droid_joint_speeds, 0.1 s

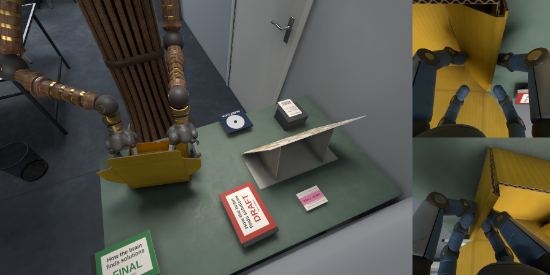R joints 66 39 -117 101 10 -69 15, 624 -180 53, 46 -4 -89, 66 69 31, 17, tips 0 -24 173, 5 4 181, -8 13 176, -15 -14 172. L joints -34 8 20 89 1 -68 -46, 704 47 70, 45 -17 -88, -42 83 -37, 75, tips 0 47 178, 49 0 179, 0 -48 179, -48 0 179. Torso joints 553. Base. Camera 1152 -16 849, -55 21 -81, 38 92 -2

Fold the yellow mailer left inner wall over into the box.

[0.21, -0.18, -0.23, 0.02, -0.72, 0.04, 0.44, 0.90, 0.000, -0.036, 0.010, 0.017, -0.004, -0.022, 0.006, 0.039, 0.005, -0.030, 0.015, 0.013, -0.03, -0.23, -0.03, 0.11, -0.03, 0.48, 0.06, 0.61, 0.000, 0.000, 0.000, 0.000, 0.000, 0.000, 0.000, 0.000, 0.000, 0.000, 0.000, 0.000, 0.001, 0.000, 0.000, 0.00]
